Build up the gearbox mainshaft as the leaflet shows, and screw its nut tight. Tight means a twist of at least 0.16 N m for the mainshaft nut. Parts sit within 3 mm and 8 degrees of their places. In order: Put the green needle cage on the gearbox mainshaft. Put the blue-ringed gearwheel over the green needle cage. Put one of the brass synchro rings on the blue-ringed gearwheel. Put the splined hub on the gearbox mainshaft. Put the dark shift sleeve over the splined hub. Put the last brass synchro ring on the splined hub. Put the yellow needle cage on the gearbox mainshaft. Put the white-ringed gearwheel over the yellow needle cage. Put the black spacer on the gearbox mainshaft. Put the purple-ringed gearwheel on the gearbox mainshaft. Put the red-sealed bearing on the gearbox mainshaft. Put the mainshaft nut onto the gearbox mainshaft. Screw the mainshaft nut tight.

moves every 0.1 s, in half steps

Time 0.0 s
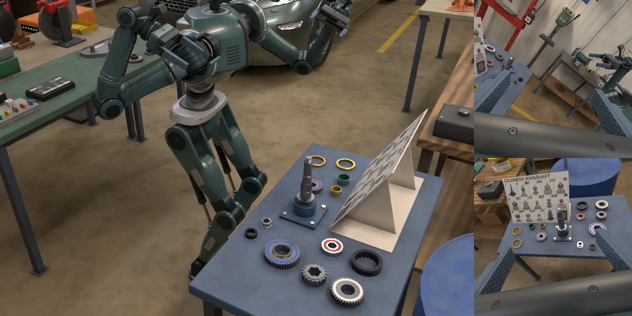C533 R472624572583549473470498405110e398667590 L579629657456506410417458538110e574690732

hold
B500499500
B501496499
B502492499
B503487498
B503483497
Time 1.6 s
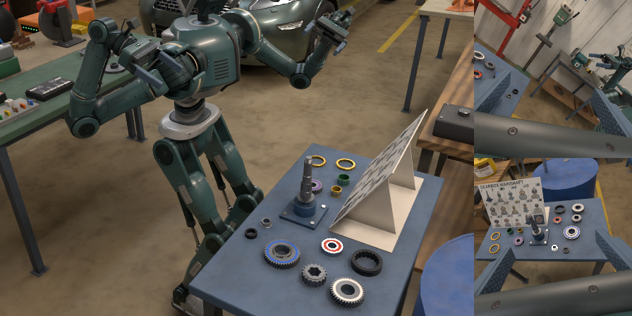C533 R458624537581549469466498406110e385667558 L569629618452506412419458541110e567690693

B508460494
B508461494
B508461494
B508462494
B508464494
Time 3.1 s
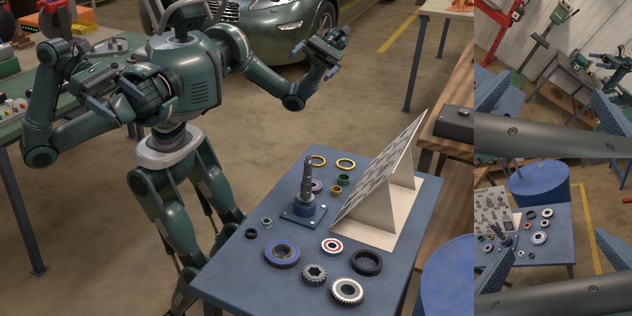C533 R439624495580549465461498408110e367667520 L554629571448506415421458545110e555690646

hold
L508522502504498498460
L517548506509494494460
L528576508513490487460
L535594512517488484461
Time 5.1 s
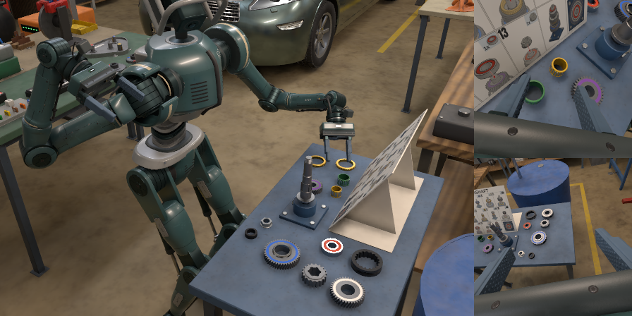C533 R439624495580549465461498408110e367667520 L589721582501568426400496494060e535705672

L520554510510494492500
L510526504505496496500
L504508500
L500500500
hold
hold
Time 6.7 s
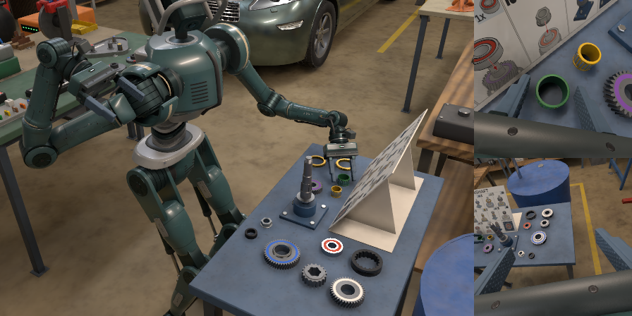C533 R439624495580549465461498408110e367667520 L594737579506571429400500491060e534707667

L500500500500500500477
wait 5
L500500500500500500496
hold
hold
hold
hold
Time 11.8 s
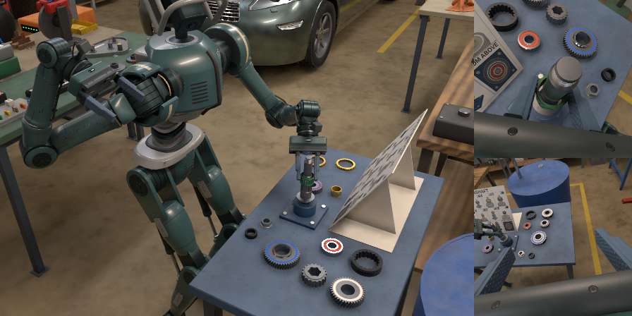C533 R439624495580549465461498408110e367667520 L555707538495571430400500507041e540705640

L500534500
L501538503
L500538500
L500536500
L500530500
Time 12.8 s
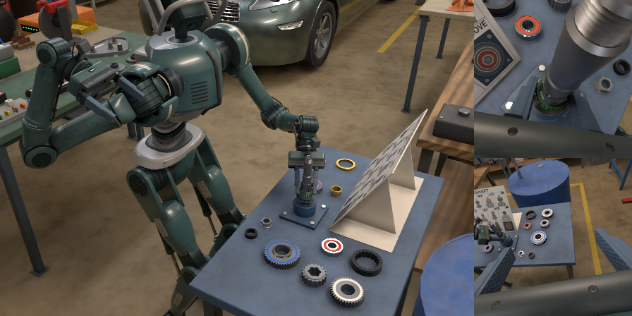C533 R439624495580549465461498408110e367667520 L555720538495571430400500507041e536708644

L502506501500500500510
L502506501500500500508
L500502500
hold
L500490507500500500509e497502501
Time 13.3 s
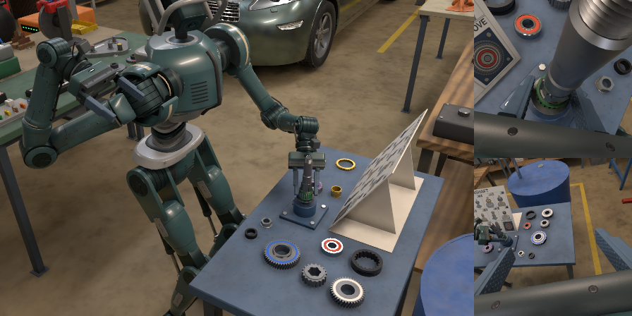C533 R439624495580549465461498408110e367667520 L555721538495571430400500507049e536708644

L503476523
L509462547500500500534
L520456571500496500500
L532468585502492501500
L547490592502488501500e498494576
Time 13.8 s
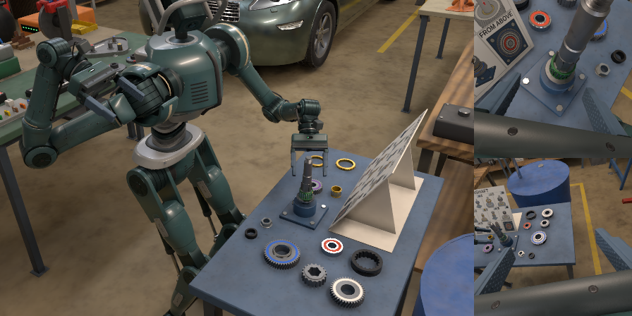C533 R439624495580549465462498408110e367667520 L560712554498571430400500503088e538707654

L557510591500486500500
L561522589500484500500
L563526588500484500500
L563526588500484500500
L563526588502484501500e480486563
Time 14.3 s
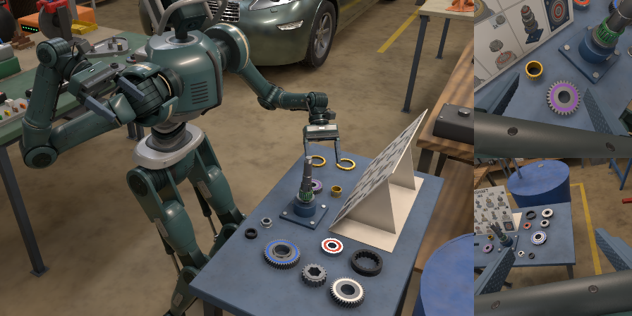C533 R439624495580549465461498408110e367667520 L576718578508571430401500489088e535704675

L563524588502484501500
L563524588500484500500
L563526588501484498500
L562526587501484498500
L562524587502484501500e484486535
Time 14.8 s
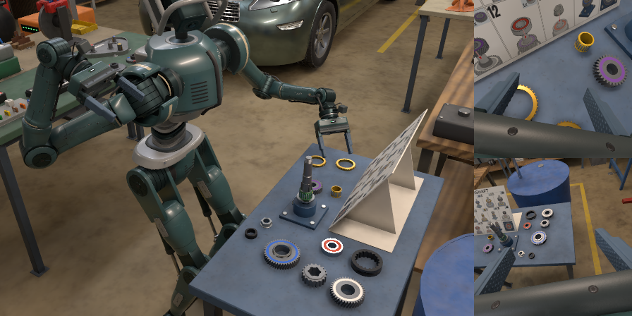C533 R439624495580549465461498408110e367667520 L592724601518571432403500475088e530699689

L555520576502486501500
L541516556500490500500
L522510532500494500500
L509504515
L502502504
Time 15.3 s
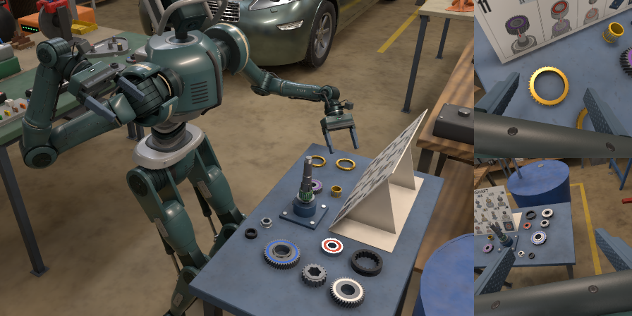C533 R439624495580549465461498408110e367667520 L600727611522571433405500469088e528697693

hold
hold
hold
hold
L499500497
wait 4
R501498498499500502500
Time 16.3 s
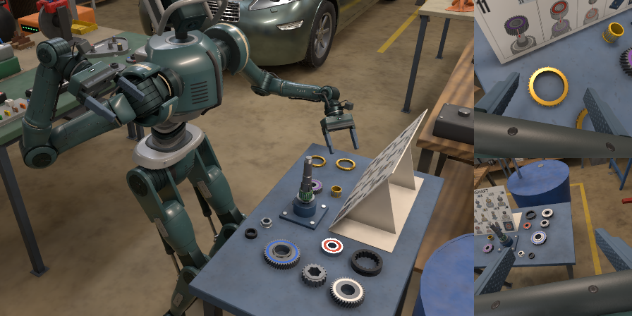C533 R439624495580549465461498408110e367667520 L600727611522571433405500469088e528697693

R506496494498498503500
R512492491494498506500
R517490487493498507500e499472486
R523488486491496511500e500462481
R528486482490494513500e501460475
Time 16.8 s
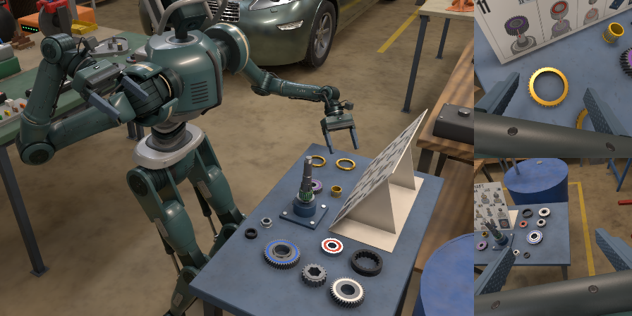C533 R442622493578552465463492407110e367661517 L600727611522571433405500469088e528697693

R537484478487492513500e509452466
R545484476486490515500e515446460
R553486474485488517500e521446454
R562490472485486517500e529448449
R571494473486484515500e534448448
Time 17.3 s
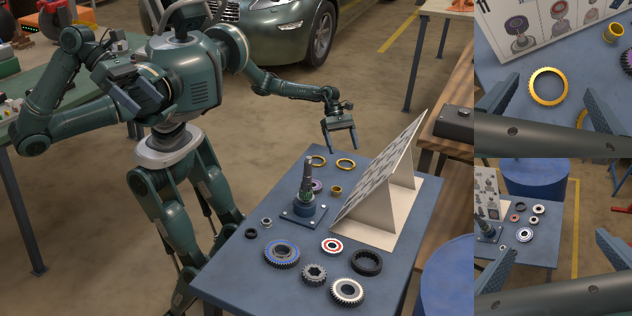C533 R455618486573559465476475406110e371648505 L600727611522571433405500469088e528697693

R579500474488482516500e545452445
R587508476488478516500e555460440
R596516477489476514500e559468442
R600528479491476511500e568482443
R602538483494474510500e575498443
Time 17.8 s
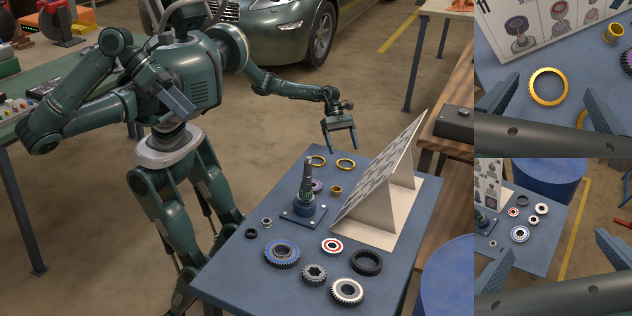C533 R476621481570565472496465407110e386638490 L600727611522571433405500469088e528697693

R604550486496474510500e580510446
R604560491500476507500e577518451
R601572496503476507500e576536460 Le500500500
R596582500505476503500e577552470
R591594501508478502500e568566476
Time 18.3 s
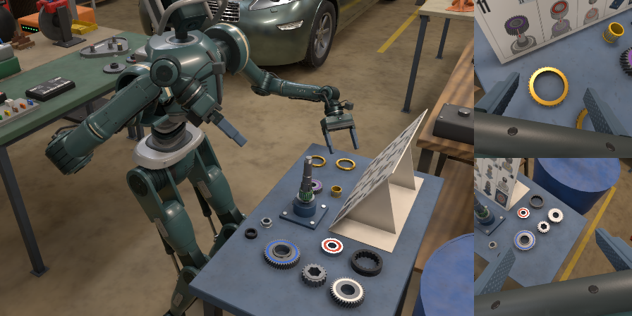C533 R505638478570571490522465409110e407645478 L600727611522571433405500469088e528697693

R583602506511482502500e565574486
R573606512513486501500e559580496
R563608513516488500500e548586506
R553612513516490500500e537588516
R543612517516494500500e528588524
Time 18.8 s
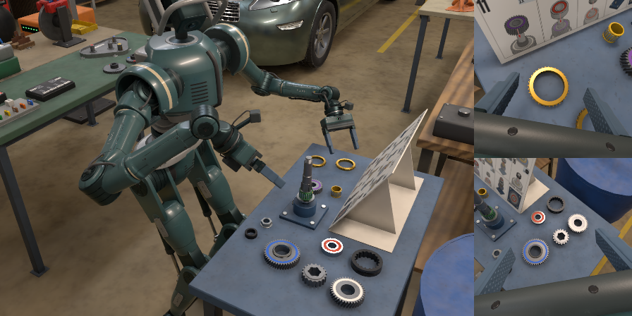C533 R524667481570571508534477409110e421667477 L600727611522571433405500469088e528697693

R532612520515498502500e521586531
R522608521515498502500e513582536
R516604519515500502500e507574539
R509596520513502501500e501566540
R504588521512502503500e498558541
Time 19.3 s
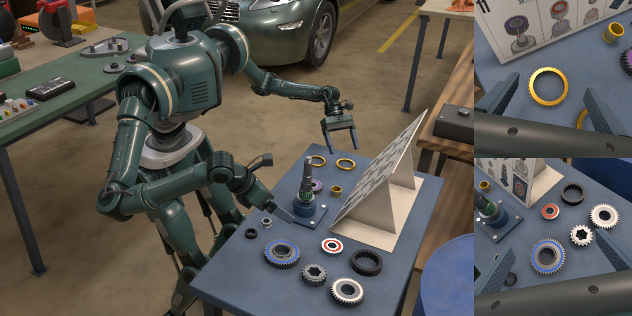C533 R530695486568570519535491407110e425687487 L600727611522571433405500469088e528697693

R498578518510504504500e495550539
R496568514508504502500e494540536
R494556513508504502500e493532531
R494544513505502503500e494524525
R496532510503502502500e497518517
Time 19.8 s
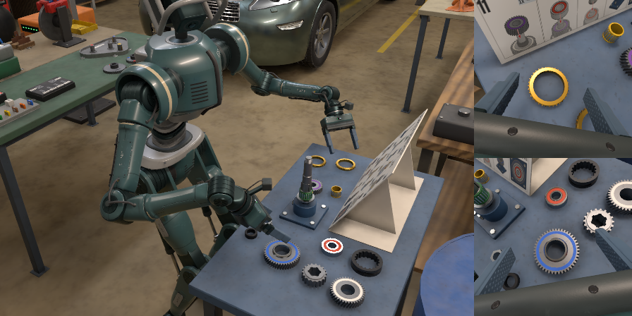C533 R529712490567571522533499406110e423698496 L600727611522571433405500469088e528697693

R497518505e498510511
R499508502502500501500
R500500500
hold
hold
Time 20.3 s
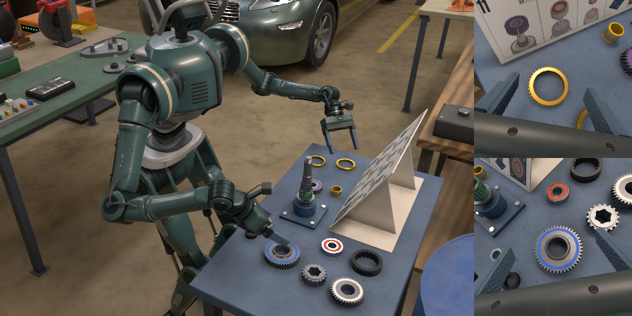C533 R528714491567571523533500405110e423699497 L600727611522571433405500469088e528697693

R500514500
R500532500
R500554500
R498564499
R500556500
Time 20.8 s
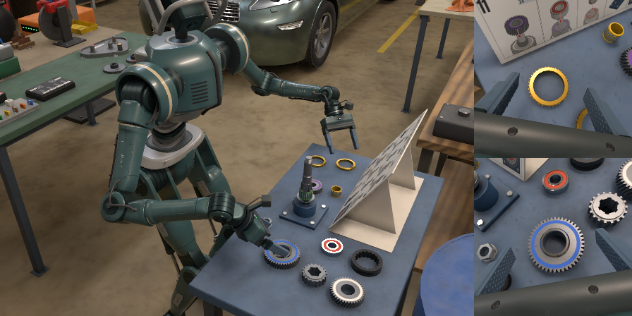C533 R528725491567571523533500406110e421701500 L600727611522571433405500469088e528697693

R500538500
R500518500
hold
hold
R516508505500502500500
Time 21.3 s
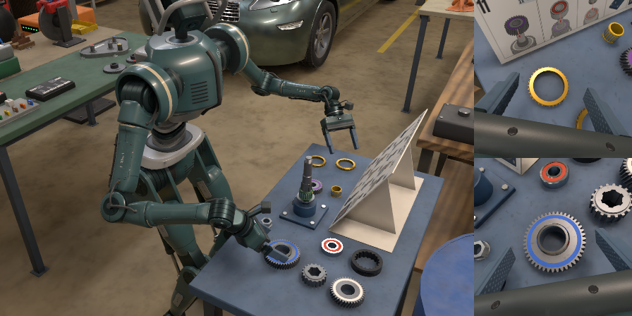C533 R528729491567571523533500405110e421702501 L600727611522571433405500469088e528697693

R530518512
R531530514
R523538509
R513538506
R504532500
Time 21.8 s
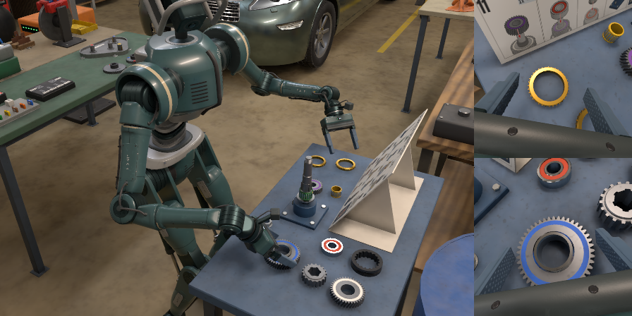C533 R535737493567571523532500405110e426705504 L600727611522571433405500469088e528697693

R499522502
hold
hold
R501498498500500500482
hold
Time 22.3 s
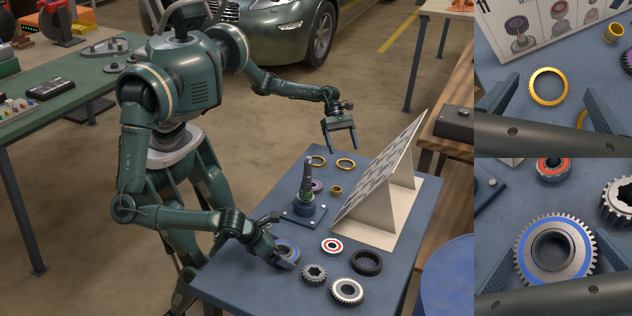C533 R534739494567571523532500405104e426706505 L600727611522571433405500469088e528697693

hold
R498500499
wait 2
R500478500e500500500
R499454502e501496494
R506414509499498497500
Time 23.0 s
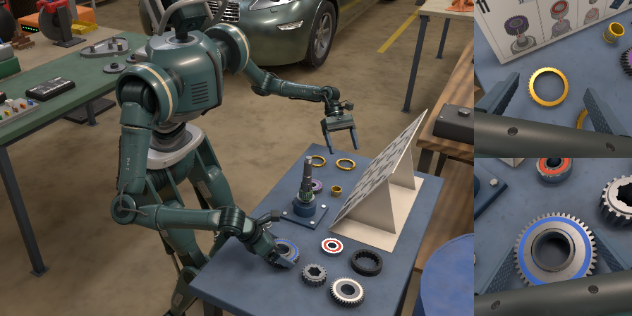C533 R534737494566572523532501405102e427706504 L600727611522572434405500469088e528697693

R510390518
R513380529500494496500
R515386540499492497500
R520390545499492497500e546486482
R520396547501492498500e553486486
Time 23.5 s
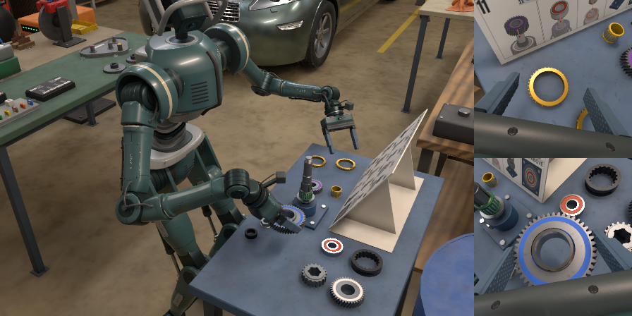C533 R538710502565572526537500407102e434701498 L600727611522571434405500469088e528697693

R520394547502490497500
R520396547499490497500
R523398551499490497500
R525408555501492498500
R533438572501494498500
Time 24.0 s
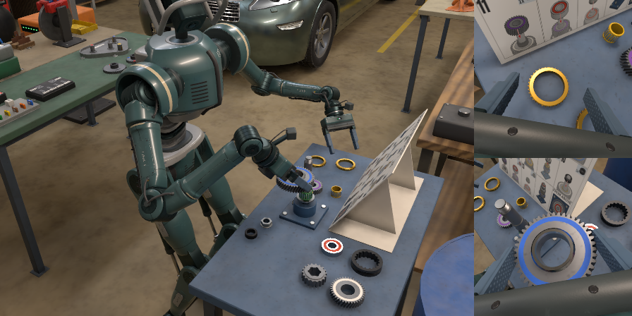C533 R544685515563571531545500410102e451693493 L600727611522571434405500469088e528697693

R540472588e568504527
R544490597
R541492591
R532492571
R520492547
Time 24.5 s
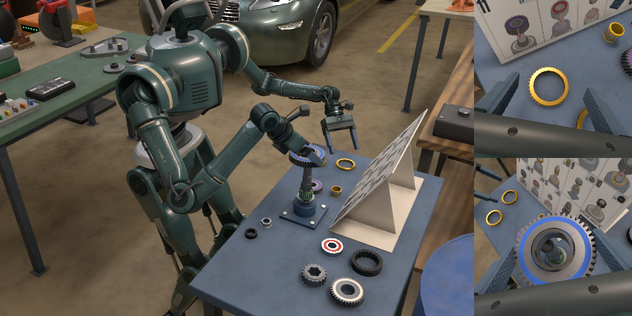C533 R554683537562572532546500411102e467694501 L600727611522571433405500469088e528697693

R509492524
hold
hold
hold
R498492499
hold
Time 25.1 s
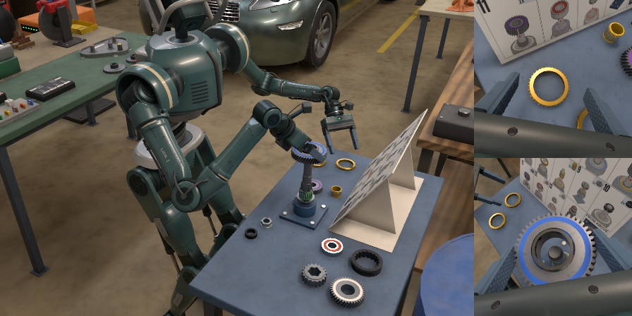C533 R556683540562571532546500411102e469694502 L600727611522571433405500469088e528697693

R498492499502500497500
hold
hold
hold
R498512503
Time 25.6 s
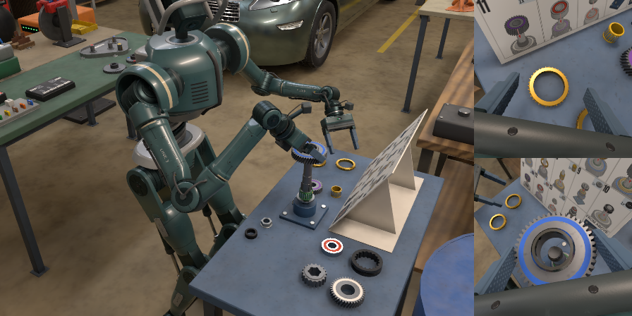C533 R556683540563570533546500411102e469694502 L600727611522571433405500469088e528697693

R500534504
R500560504
R498572499e462536517
R496580500
R496576500
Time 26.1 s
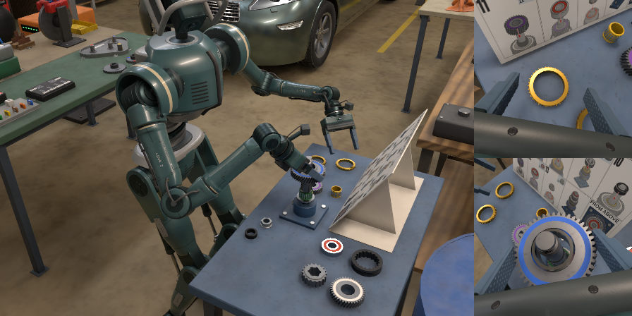C533 R556702541563571533546500411102e460702506 L600727611522571433405500469088e528697693

R497560501
R498542499
R497516501
R497500501
hold
hold
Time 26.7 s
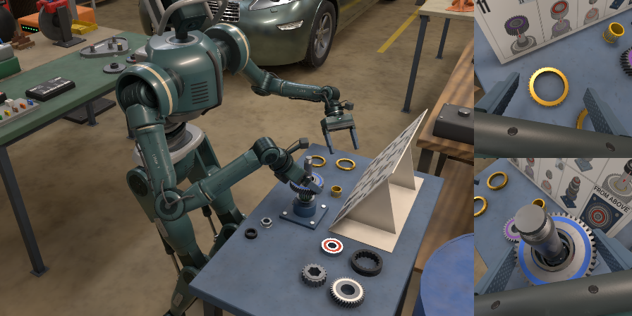C533 R556710541563571532546500411102e455705507 L600727611522571433405500469088e528697693

hold
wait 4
R497502501
R497514501
R497522501
R497520501
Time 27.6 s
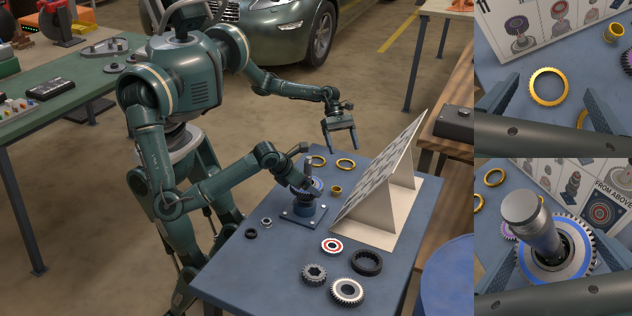C533 R556714541563571532546500411102e454706508 L600727611522571433405500469088e528697693

R497524501
R497526498
R497520498
R497510501
R497502501
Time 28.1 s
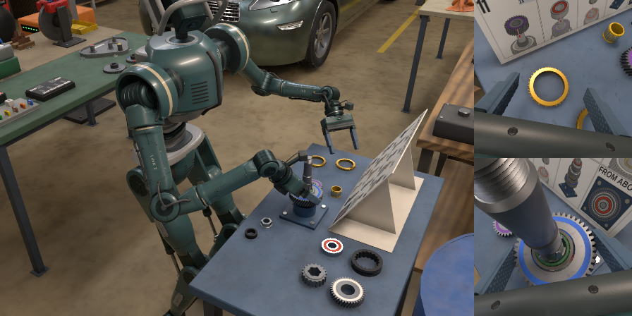C533 R556721541563570533546500411102e451707509 L600727611522571433405500469088e528697693

hold
hold
R498494499
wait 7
R500500500500500500510
hold
R497502501
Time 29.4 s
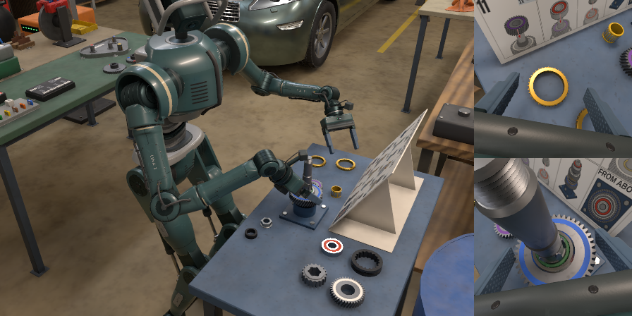C533 R556720541563570533546500411110e452707509 L600727611522571433405500469088e528697693

hold
R494500499
R484488492
R469472481500500500474
R456462461500502500500
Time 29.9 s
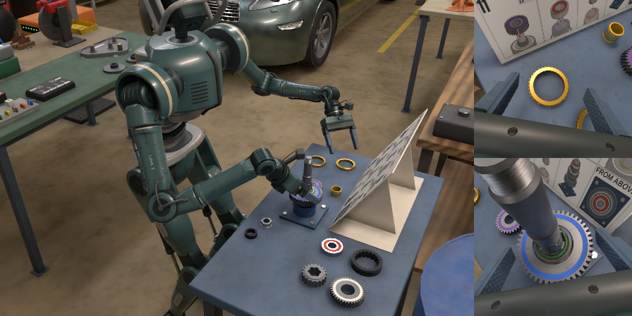C533 R553718539563570533546500411106e449706507 L600727611522571433405500469088e528697693

R453464439500506500500
R469490416500508500500
R492516401500512500500
R504528394500514500500
R505526393500514500500e482490487 L501502498
